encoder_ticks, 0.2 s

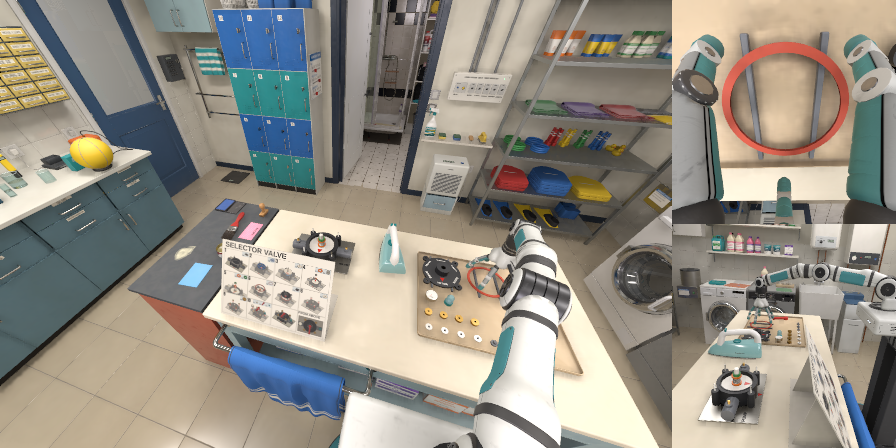R joints 21 77 34 0 70 -57, 755 -265 61, -1 1 -100, 81 58 0, 158, tips 0 -90 147, 85 -28 147, 53 73 147, -53 73 146, -86 -28 146. Torso joints 767. Base. Head 15 41. Camera 26 207 861, 72 20 -66, 26 -97 0
2287,2919,2432,2052,2850,1404,158,0,-90,147,85,-28,147,53,73,147,-53,73,146,-86,-28,146,767,0,0,2048,2220,2519

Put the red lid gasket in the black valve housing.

2287,2926,2432,2051,2840,1406,158,0,-89,147,85,-28,147,53,73,147,-53,73,146,-85,-28,147,767,0,0,2048,2220,2519
